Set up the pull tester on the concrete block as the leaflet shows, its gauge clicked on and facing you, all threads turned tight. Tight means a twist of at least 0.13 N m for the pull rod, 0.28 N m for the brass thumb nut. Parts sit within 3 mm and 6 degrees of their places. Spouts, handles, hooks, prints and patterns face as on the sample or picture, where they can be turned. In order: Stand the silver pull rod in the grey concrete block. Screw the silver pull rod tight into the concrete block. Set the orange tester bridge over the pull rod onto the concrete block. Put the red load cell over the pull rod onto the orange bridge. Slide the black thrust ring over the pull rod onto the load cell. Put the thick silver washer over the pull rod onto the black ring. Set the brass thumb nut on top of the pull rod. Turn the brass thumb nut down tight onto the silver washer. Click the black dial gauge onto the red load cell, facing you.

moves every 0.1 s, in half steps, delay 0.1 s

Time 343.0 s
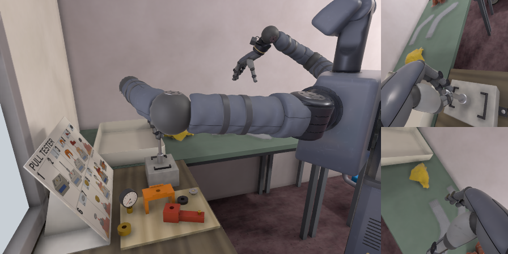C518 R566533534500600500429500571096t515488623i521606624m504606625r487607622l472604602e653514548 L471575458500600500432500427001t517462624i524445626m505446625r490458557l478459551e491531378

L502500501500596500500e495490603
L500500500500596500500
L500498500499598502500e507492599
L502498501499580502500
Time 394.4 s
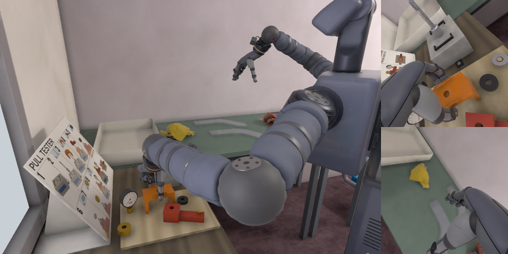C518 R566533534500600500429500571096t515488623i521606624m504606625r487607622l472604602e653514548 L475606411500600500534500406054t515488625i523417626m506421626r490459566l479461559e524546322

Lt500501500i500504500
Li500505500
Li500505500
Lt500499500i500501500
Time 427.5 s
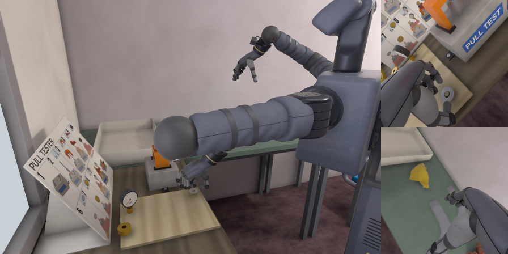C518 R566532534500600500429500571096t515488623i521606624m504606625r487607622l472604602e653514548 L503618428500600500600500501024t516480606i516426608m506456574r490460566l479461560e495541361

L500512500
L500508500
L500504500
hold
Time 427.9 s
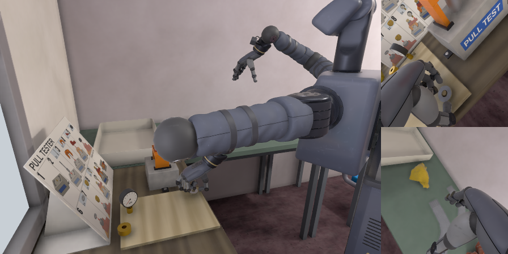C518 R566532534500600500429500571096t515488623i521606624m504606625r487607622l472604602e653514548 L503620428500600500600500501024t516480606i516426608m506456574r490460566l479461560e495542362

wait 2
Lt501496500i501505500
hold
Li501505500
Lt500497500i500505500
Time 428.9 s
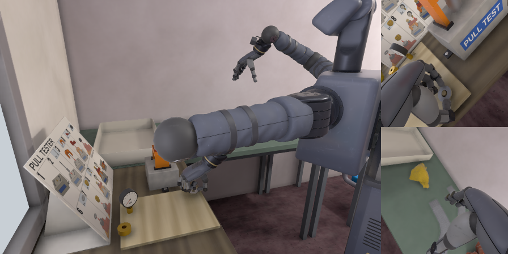C518 R566532534500600500429500571096t515488623i521606624m504606625r487607622l472604602e653514548 L503620428500600500600500501016t517476607i517434608m506456574r490460566l479461560e495542362

Lt501497499i501503498m500500497r500500497l501500497
hold
Lt501496499i501505499m500500497r500500497
Lt500497499m500500497r500500497l501500497
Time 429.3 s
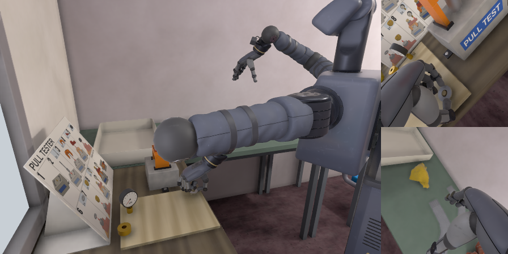C518 R566532534500600500429500571096t515488623i521606624m504606625r487607622l472604602e653514548 L503620428500600500600500501015t518475607i518434608m506456571r490460563l479461557e495542361

Lm500500497
Lm500500497r500500497
Lm500500497l500499498
L500492500
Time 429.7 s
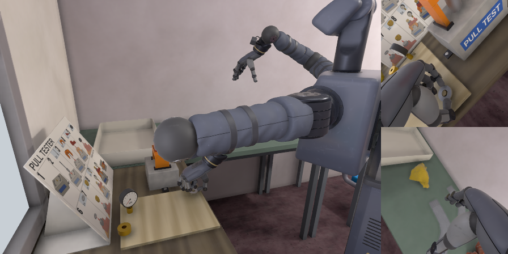C518 R566532534500600500429500571096t515488623i521606624m504606625r487607622l472604602e653514548 L503620428500600500600500501015t518475607i518434608m506456567r490460560l479461554e495542361

L499476502m500500497r500499498
L489454511e500476496
L477434521t499497498m500499498r500499499l500499499e499468497
L464422533e500466500
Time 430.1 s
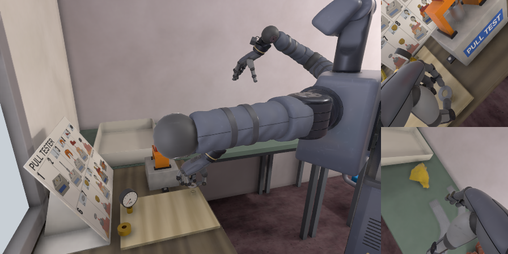C518 R566532534500600500429500571096t515488623i521606624m504606625r487607622l472604602e653514548 L501611431500600500600500501015t518475607i518434608m506456565r490459558l479460553e495538361

L455418541r499499499e498464510
L450418547
L447420549
L447422549
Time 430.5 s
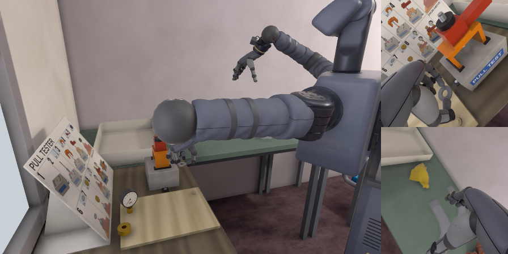C518 R566532534500600500429500571096t515488623i521606624m504606625r487607622l472604602e653514547 L490593440500600500600500501015t517475607i518434609m506455564r490459558l478459552e494531364

L447422550
L447422549
L447424549
L451434546e497470537
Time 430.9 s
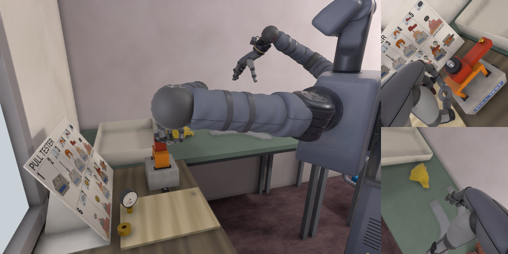C518 R566532534500600500429500571096t515488623i521606624m504606625r487607622l472604602e653514548 L479577451500600500600500501015t517475607i518434609m506455564r490459558l478459552e493525370

L454450542e498472540
L462476533
L477510521
L490526509
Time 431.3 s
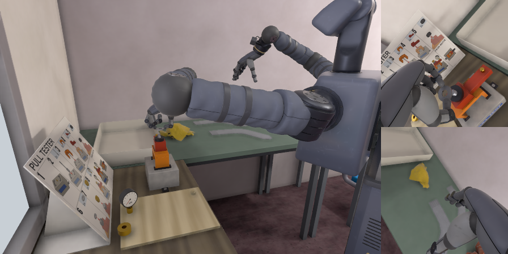C518 R566533534500600500429500571096t515488623i521606624m504606625r487607622l472604602e653514548 L471571458500600500600500501015t517475607i518434609m506455564r490459558l478459552e492522377

L497520503
L500510500
hold
hold
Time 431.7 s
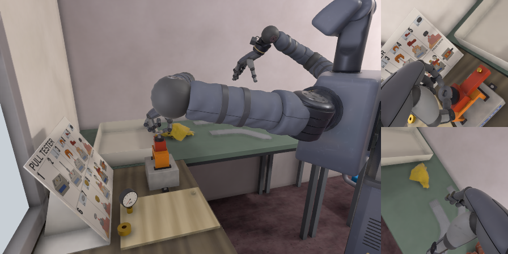C518 R566532534500600500429500571096t515488623i521606624m504606625r487607622l472604602e653514548 L471574458500600500600500501015t517475607i518434609m506455564r490459558l478459552e492523377

hold
L499500497504500500500
L499502497508500501500
L501504498508500501500
L500504500506500500500
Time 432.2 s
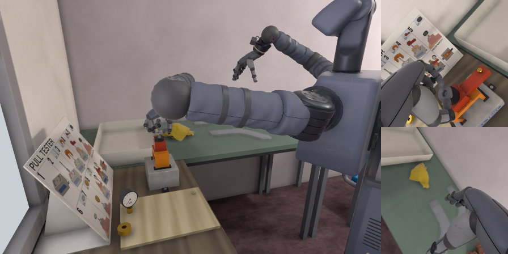C518 R566532534500600500429500571096t515488623i521606624m504606625r487607622l472604602e653514548 L471575458500600504600500501015t517475607i518434609m506455564r490459558l478459552e492524375

L500504500504500500500
L500504500
L500506500
L500506500
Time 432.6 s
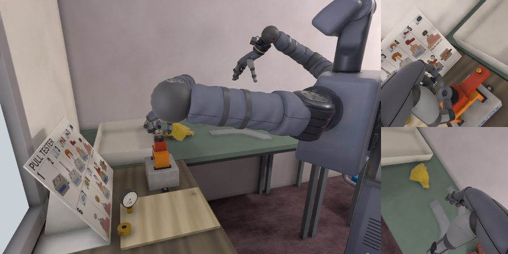C518 R566532534500600500429500571096t515488623i521606624m504606625r487607622l472604602e653514548 L471576458500600506600500501015t517475607i518434609m506455564r490459558l478459552e492525374

L500504500
hold
hold
L502506501
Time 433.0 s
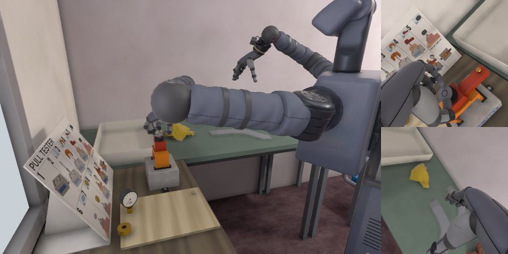C518 R566532534500600500429500571096t515488623i521606624m504606625r487607622l472604602e653514548 L471577458500600506600500501015t517475607i518434609m506455564r490459558l478459552e492525374

L500510500
L500512500
L500508500
L501506498
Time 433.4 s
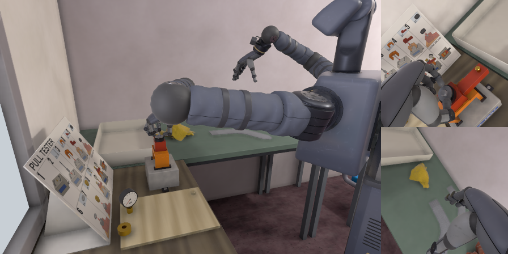C518 R566532534500600500429500571096t515488623i521606624m504606625r487607622l472604602e653514548 L471579458500600506600500501015t517475607i518434609m506455564r490459558l478459552e492526374

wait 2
L500500500
Lt500498498i500504498r500499500
Lt500499499i500501499
Lt500501500i500499500r500501500
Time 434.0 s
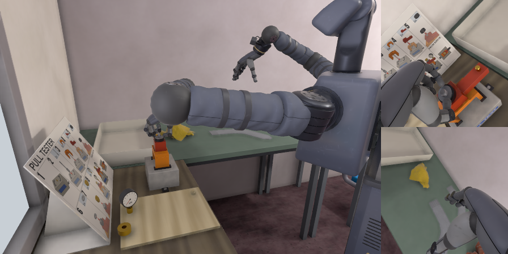C518 R566532534500600500429500571096t515488623i521606624m504606625r487607622l472604602e653514548 L471579458500600506600500501015t517475607i517434608m506455564r490458558l478459552e492526374

Lt499503500i500498500r500501500
Lt499504500i500496500
Lt499504500i499494500m500501503r500500502l500500502
Lt500502500m500501506r500501504l500501504
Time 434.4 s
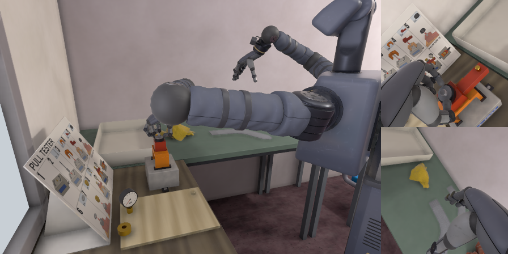C518 R566532534500600500429500571096t515488623i521606624m504606625r487607622l472604602e653514548 L471579458500600506600500501020t516478607i517431608m506455564r490459558l478459552e492526374

Lm500501507l500501503
Li500500499m500500506
L500498500m500500504r500500502l500500502
L500496500m500500503r500500502
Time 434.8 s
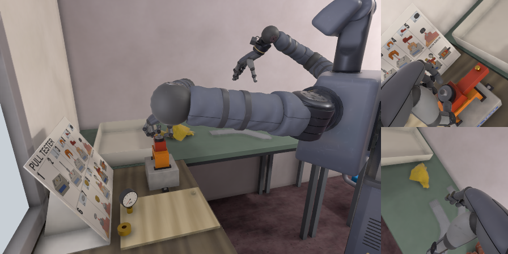C518 R566532534500600500429500571096t515488623i521606624m504606625r487607622l472604602e653514548 L471579458500600506600500501022t517479607i517428608m506456572r490460562l478460556e492526374

L500492500498500499500r500500502
L500486500496500500500r500500502l501500502
L501478503491500501500r500500502
L501474503489500500500r500500502
